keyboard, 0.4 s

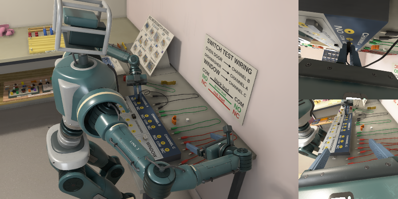R 225 759 822, -48 36 80, 86 0 51, 110. L -33 858 1264, 15 63 -76, 98 -1 18, 11. Base. Camera 1750, 2 57 82, 100 -3 0

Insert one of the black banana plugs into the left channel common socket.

L> f3 x10
